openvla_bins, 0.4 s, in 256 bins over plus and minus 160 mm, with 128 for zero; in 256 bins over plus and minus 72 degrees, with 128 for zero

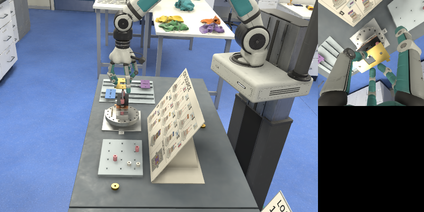R -157 -109 1337, -8 86 50, -99 -3 -9, 39, tips 0 -28 147, 89 -29 145, 13 24 146, -12 24 146, -94 -31 144. Base. Camera 793, 8 -86 -50

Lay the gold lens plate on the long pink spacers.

128 132 129 128 128 128 38 128 128 128 128 128 128 128 128 128 128 128 128 128 128 128 128 128 128
